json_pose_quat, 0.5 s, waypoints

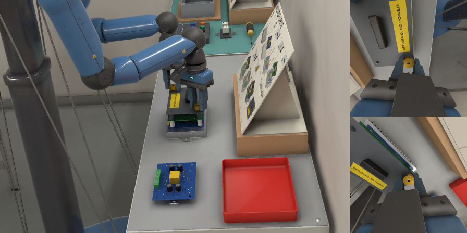R 400 37 108, 0 0 -100, 85 -52 0, 29. L 304 183 109, 0 0 -100, -97 23 0, 28. Base. Camera 568 -1592 987, -13 86 -49, 99 10 -9
{"right": {"position": [0.400, 0.037, 0.108], "rotation": [0.002, -0.872, -0.489, -0.001], "gripper": 0.029}, "left": {"position": [0.304, 0.183, 0.109], "rotation": [0.000, 0.619, -0.785, 0.003], "gripper": 0.028}, "base": [0.000, 0.000, 0.000]}

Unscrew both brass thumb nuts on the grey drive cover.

{"right": {"position": [0.399, 0.036, 0.107], "rotation": [0.003, -0.489, -0.872, 0.000], "gripper": 0.000}, "left": {"position": [0.303, 0.183, 0.109], "rotation": [-0.001, 0.938, -0.346, 0.002], "gripper": 0.000}}
